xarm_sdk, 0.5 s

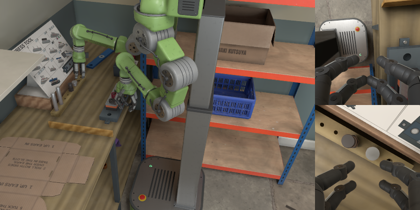R 584 -163 104, 11 8 -99, 51 -86 -1, 38, tips 18 -27 147, 18 27 146, -18 27 147, -18 -27 147. L 232 69 109, 0 0 -100, 100 -10 0, 26, tips 18 21 147, 18 -21 147, -18 -6 146, -18 5 146. Base. Camera -97 1131 985, 13 -78 -62, -98 -19 3
right.set_servo_cartesian([584.1, -163.1, 103.7, -179.5, -8.0, 30.8])
right.set_gripper_position(259)
right.move_thumb(18.4, -27.1, 146.7)
right.move_index(18.4, 27.4, 146.4)
right.move_middle(-18.4, 27.0, 146.7)
right.move_ring(-18.4, -27.3, 146.7)
left.set_servo_cartesian([231.5, 68.8, 109.3, 179.9, -0.1, 84.4])
left.set_gripper_position(178)
left.move_thumb(18.4, 21.4, 146.7)
left.move_index(18.4, -21.0, 147.0)
left.move_middle(-18.4, -6.1, 145.6)
left.move_ring(-18.4, 5.3, 145.8)
base.move(0.0, 0.0, 0.0)

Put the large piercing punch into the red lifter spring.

right.set_servo_cartesian([600.4, -167.2, 70.6, -180.0, -8.5, 30.2])
right.set_gripper_position(262)
right.move_thumb(18.4, -27.5, 146.6)
right.move_index(18.4, 27.5, 146.4)
right.move_middle(-18.4, 26.7, 146.6)
right.move_ring(-18.4, -27.8, 146.7)
left.set_servo_cartesian([231.0, 68.9, 109.3, 179.9, -0.1, 84.3])
left.move_thumb(18.4, 21.6, 146.9)
left.move_index(18.4, -20.7, 146.9)
left.move_middle(-18.4, 4.8, 140.5)
left.move_ring(-18.4, -5.7, 140.6)
